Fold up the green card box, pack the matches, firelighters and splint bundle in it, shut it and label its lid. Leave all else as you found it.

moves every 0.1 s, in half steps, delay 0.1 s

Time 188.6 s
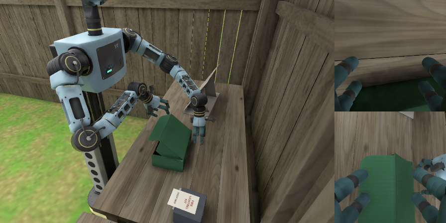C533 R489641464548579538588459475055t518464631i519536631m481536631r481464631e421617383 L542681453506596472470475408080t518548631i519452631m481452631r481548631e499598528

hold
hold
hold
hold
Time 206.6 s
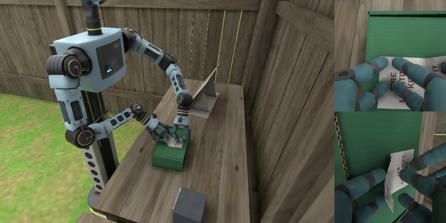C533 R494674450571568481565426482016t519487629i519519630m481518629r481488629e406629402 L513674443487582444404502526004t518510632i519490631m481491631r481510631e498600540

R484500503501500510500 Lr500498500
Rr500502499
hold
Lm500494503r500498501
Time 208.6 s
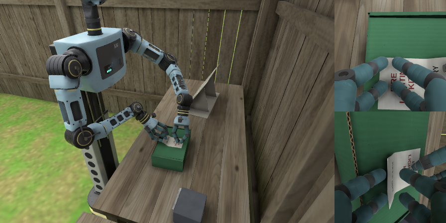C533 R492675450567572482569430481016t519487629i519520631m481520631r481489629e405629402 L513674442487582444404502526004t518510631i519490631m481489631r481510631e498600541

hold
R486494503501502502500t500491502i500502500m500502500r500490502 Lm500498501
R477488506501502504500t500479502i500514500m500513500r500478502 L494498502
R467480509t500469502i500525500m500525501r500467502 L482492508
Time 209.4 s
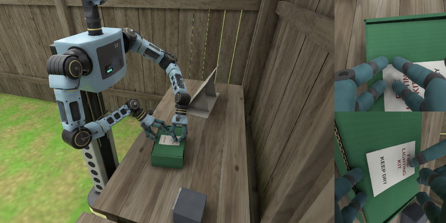C533 R486670451567572482569431481079t519454632i519549632m481550632r481456632e402629401 L510673444487582444404503526004t518510631i519490631m481487632r481510631e498599544

R448466419493502481500t500484496r500483496e446460417 L470522506
R453470391493502479500r500492498e443444399 L486518503
R463474377495500480500t500502501r500503501e447430391
R473480369494500483500t500509503r500507502e454420393 L490502501
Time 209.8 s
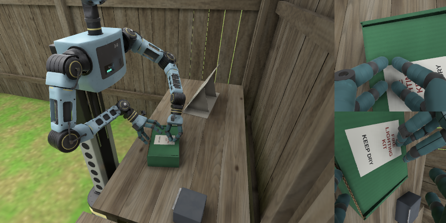C533 R478664442573565480563424482110t519431628i519558631m481558631r481435629e393624390 L504674446487582444404503526003t518509631i519490631m481489631r481509631e497600546

R484486368495500487500t500510503 L486492503
R489488366496500489500 L470486506r500502501
R492488367496500489500t500503500 L457486511m500503500
R490488368496500489500 L450494515m500501500e496496518
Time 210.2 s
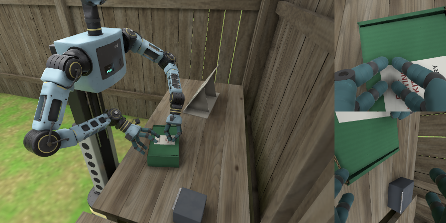C533 R475662420578559479557419484101t519440631i519558631m481558631r481441631e386610374 L503674446487582445404503526003t518509631i519490631m481489631r481510631e497600547

R490488374496502489500t500501500 L452506515
R493490407 L465516510
L481520507
hold
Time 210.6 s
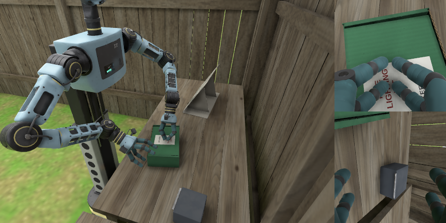C533 R474660401581554478552416485100t519442631i519558631m481558631r481441631e383595364 L496674448487582444404503526003t518509631i519490631m481491631r481510631e496600549

L495512504m500499500
hold
hold
hold
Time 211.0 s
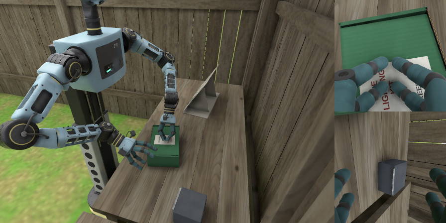C533 R474660398582553477551415485100t519442631i519558631m481558631r481441631e383593363 L495674448487582444404503526003t518509631i519490631m481490631r481509631e496601549

hold
hold
R501500502 Lr500502501
Lm500501501
hold
Lr500503501
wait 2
L497498503
L497484503
L497470503
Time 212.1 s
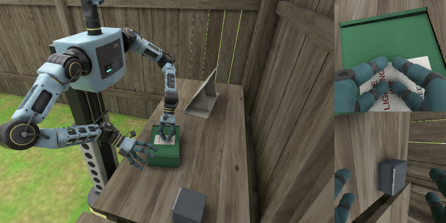C533 R474660398581553477551415485100t519442631i519558631m481558631r481441631e383593363 L495674448487582444404503526003t518509631i519490631m481490631r481510631e496601549

R499498503 L496460501r500499500
L477468506
L456480507
L440492510
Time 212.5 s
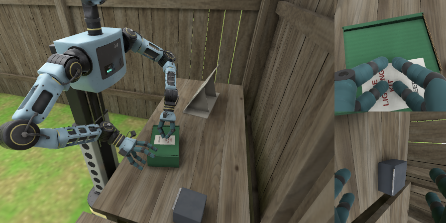C533 R474660398581553477551415485100t519442631i519558631m481558631r481441631e383593363 L494670448487582444404502526003t518509631i519490631m481490632r481511631e496599551

L436500510
L448512510
L464524506e493512498
L482528504
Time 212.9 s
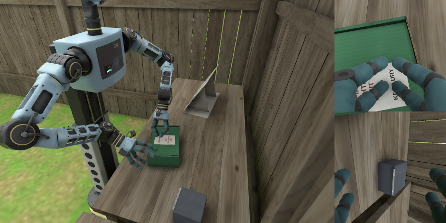C533 R474660398581553477551415485100t519442631i519558631m481558631r481441631e383593363 L486669449487582444404502526003t518509631i519490631m481490632r481510631e494601553

L491528503
L494526502
L496522501
hold
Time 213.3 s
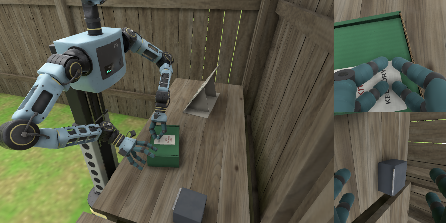C533 R474660398581553477551415485100t519442631i519558631m481558631r481441631e383593363 L483674450487582444404502526003t518509631i519490631m481490632r481510631e493602552

L499508503m500499500
Lm500499500
hold
hold
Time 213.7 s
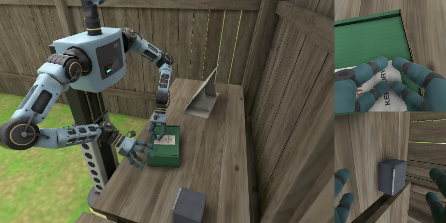C533 R474660398581553477551415485100t519442631i519558631m481558631r481441631e383593363 L483675450487582444404503526003t518509631i519490631m481490631r481510631e493603552

L499484503t500512500i500489500m500487500r500513500
L501462508t500524500i500477500m500472499r500528499
L504444530t500532500i500467500m500457497r500541498
L508440561t500529499i500470499m500468499r500531499
L512444595m500482500r500518500
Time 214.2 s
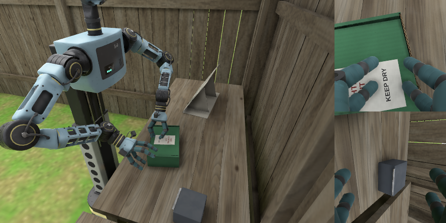C533 R474660398581553477551415485100t519442631i519558631m481558631r481441631e383593363 L483672450487582444404502526031t518524632i519477632m481475631r481524631e494601554

L518450619m500495501r500506500
L522456634
L524462642i500498500
L526468646
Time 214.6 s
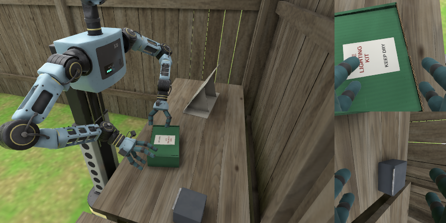C533 R474660398581553477551415485100t519442631i519558631m481558631r481441631e383593363 L485663465487582444403503526078t518548631i519453631m481451631r481548631e491592570

L526476648
L529480649
L528484641
L519488603
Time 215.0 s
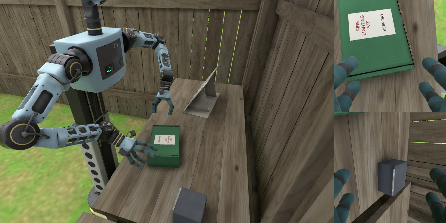C533 R474660398581553477551415486100t519442631i519558631m481558631r481441631e383593363 L489658488487582444404503526080t518548631i519452631m481451631r481548631e480579587

L510494560
hold
hold
hold
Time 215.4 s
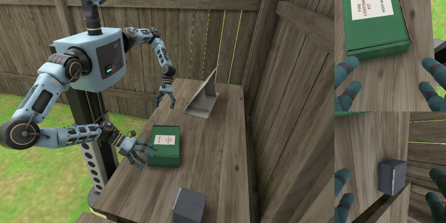C533 R474660398581553477551415486100t519442631i519558631m481558631r481441631e383593363 L493657503487582444404502526080t518548631i519452631m481451631r481548631e472572593

hold
hold
hold
hold
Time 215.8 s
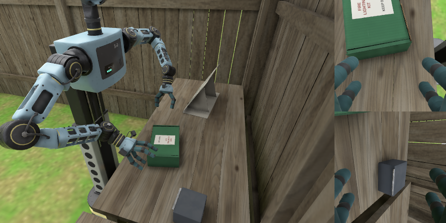C533 R474660398581553477551415486100t519442631i519558631m481558631r481441631e383593363 L493657504487582444404502526080t518548631i519452631m481451631r481548631e472572593

hold
hold
hold
hold
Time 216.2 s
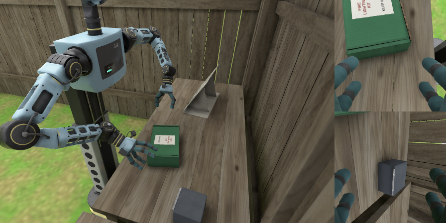C533 R474660398581553477551415486100t519442631i519558631m481558631r481441631e383593363 L493657504487582444404502526080t518548631i519452631m481451631r481548631e472572593

done
